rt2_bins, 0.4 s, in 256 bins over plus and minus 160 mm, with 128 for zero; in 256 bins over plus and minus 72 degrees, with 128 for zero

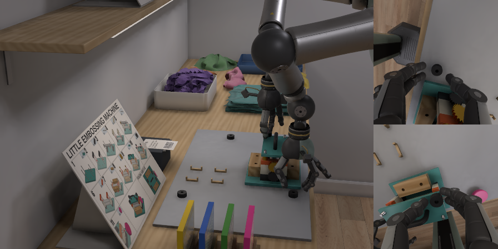R 413 -63 133, 0 0 -100, -21 -98 0, 33, tips 0 -24 145, 23 17 144, 0 27 147, -23 88 141. L 318 134 53, 1 0 -100, 97 23 0, 40, tips 0 30 145, 23 -28 147, 0 -28 147, -23 -103 129. Base. Camera 337 1568 765, 19 -92 -35, -98 -21 -1

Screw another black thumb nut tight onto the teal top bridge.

0 127 127 128 128 129 219 205 128 132 128 128 125 129 128 124 128 128 133 124 128 128 128 128 128 128 174 128 128 128 128 128 128 128 128 128 128 128 128 128 128 128
